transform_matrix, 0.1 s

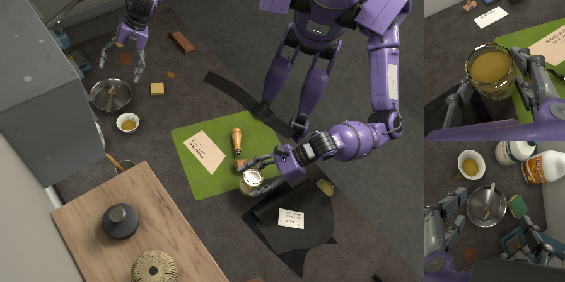R 610 -559 189, 45 -21 -87, 36 -85 39, 103. L 757 -13 85, 49 -62 -61, -78 -62 1, 68. Camera 1301 -9 1148, -50 -14 -85, -39 92 8
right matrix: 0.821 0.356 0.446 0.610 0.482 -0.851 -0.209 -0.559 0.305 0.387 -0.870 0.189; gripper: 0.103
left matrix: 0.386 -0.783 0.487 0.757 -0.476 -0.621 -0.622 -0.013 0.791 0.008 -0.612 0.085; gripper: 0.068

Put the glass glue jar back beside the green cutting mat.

right matrix: 0.822 0.355 0.446 0.609 0.482 -0.851 -0.210 -0.559 0.305 0.387 -0.870 0.189
left matrix: 0.387 -0.780 0.492 0.759 -0.474 -0.626 -0.619 -0.004 0.791 0.007 -0.612 0.066; gripper: 0.058
